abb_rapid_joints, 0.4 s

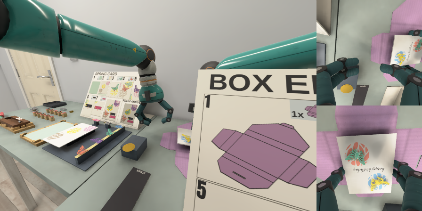R joints 81 53 -77 85 86 -71 -115, 530 -183 24, 3 9 -100, -96 28 0, 102, tips 0 -63 146, 12 57 147, -12 57 147. L joints 94 19 -74 51 -87 79 -58, 562 -37 75, -5 -16 -99, -30 -94 16, 43, tips 0 31 129, 12 -29 130, -12 -29 130. Torso joints 468. Base. Camera 200 -9 262, 95 -9 -30, -10 -100 0
T_ROB_R: MoveAbsJ [81.2,52.8,-77.2,85.2,86.4,-71.2,-114.6], vmax, fine, tool0;
T_ROB_R: g_MoveTo 102.5;
T_ROB_R: Set_thumb [0.0,-62.6,145.9];
T_ROB_R: Set_index [11.5,57.0,146.7];
T_ROB_R: Set_middle [-11.5,57.0,146.7];
T_ROB_L: MoveAbsJ [94.5,19.3,-74.5,51.1,-86.5,78.9,-58.2], vmax, fine, tool0;
T_ROB_L: g_MoveTo 42.6;
T_ROB_L: Set_thumb [0.0,30.7,129.4];
T_ROB_L: Set_index [11.5,-29.0,130.4];
T_ROB_L: Set_middle [-11.5,-29.0,130.4];
Set_torso [467.9];
Set_base [0.0,0.0,0.0];

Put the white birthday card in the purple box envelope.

T_ROB_R: MoveAbsJ [80.6,52.3,-77.4,84.6,85.9,-70.7,-114.8], vmax, fine, tool0;
T_ROB_R: g_MoveTo 102.3;
T_ROB_R: Set_thumb [0.0,-63.6,145.9];
T_ROB_R: Set_index [11.5,58.4,146.7];
T_ROB_R: Set_middle [-11.5,58.2,146.8];
T_ROB_L: MoveAbsJ [94.5,19.2,-74.5,50.9,-86.5,79.0,-58.3], vmax, fine, tool0;
T_ROB_L: g_MoveTo 43.3;
T_ROB_L: Set_thumb [0.0,30.8,129.4];
T_ROB_L: Set_index [11.5,-30.0,130.1];
T_ROB_L: Set_middle [-11.5,-30.0,130.1];
Set_base [-0.1,0.0,0.0];
